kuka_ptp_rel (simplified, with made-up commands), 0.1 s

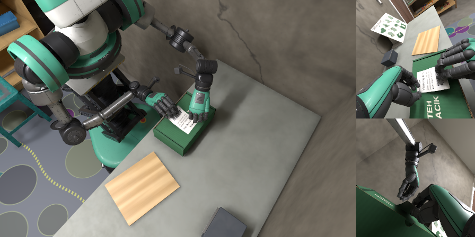R joints 28 17 -76 109 101 80 -96, 452 43 902, 91 -6 -40, 40 0 92, 0, tips 15 39 124, 21 53 126, 4 54 125, -12 50 121, -28 50 109. L joints 54 28 -35 98 64 -87 -22, 527 76 916, -2 5 -100, -42 91 5, 8, tips 15 -35 124, 21 -58 125, 4 -59 125, -12 -59 122, -27 -61 109. Torso joints 226. Base. Camera 754 -345 1755, -28 38 -88, 80 61 1

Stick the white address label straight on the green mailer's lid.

R: GRIP(5.7)
R: SET_thumb({thumb_x 0.0, thumb_y -4.2, thumb_z -0.3})
R: SET_index({index_x -0.1, index_y 4.2, index_z 0.0})
R: SET_middle({middle_x 0.0, middle_y 3.6, middle_z 0.0})
R: SET_ring({ring_x 0.0, ring_y 4.6, ring_z 0.0})
R: SET_little({little_x 0.1, little_y 4.4, little_z 0.0})
L: PTP_REL {A1 0.21, A2 -0.92, A3 -0.74, A4 -0.35, A5 -0.74, A6 0.32, A7 0.58}
